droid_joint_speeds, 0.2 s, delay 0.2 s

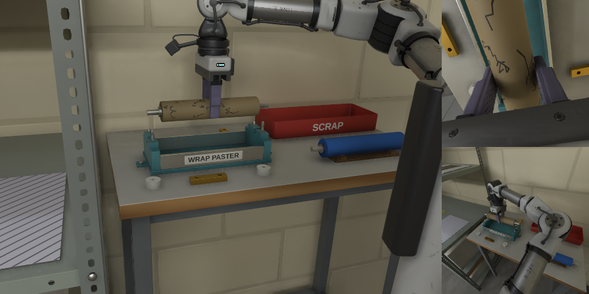R joints 3 111 -87 89 -69 93 -20, 628 377 116, -1 1 -100, 96 28 -1, 43. Torso joints 554. Camera -228 385 350, 94 -4 -35, -3 -100 3

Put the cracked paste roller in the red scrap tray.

[0.40, -0.04, 0.05, -0.03, -0.07, 0.04, -0.43, 0.70, 0.000]
